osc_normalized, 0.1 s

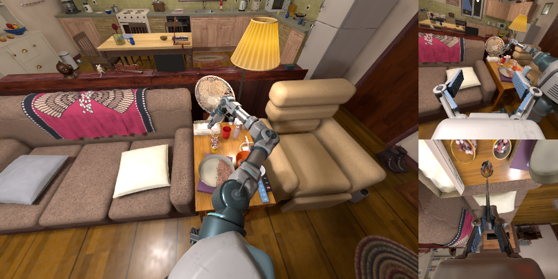R 267 -730 234, 44 17 -88, -32 95 2, 8. L 476 194 531, 6 -100 -7, -98 -7 17, 96. Base. Head -72 50. Camera 61 -75 914, 19 -61 -77, -95 -31 0

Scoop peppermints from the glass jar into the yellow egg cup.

[0.017, -0.094, -0.030, -0.004, -0.010, -0.042, 1.00, 0.000, 0.000, 0.000, 0.000, 0.000, 0.000, -1.00, 0.000, 0.000, 0.000, 0.000, 0.000]
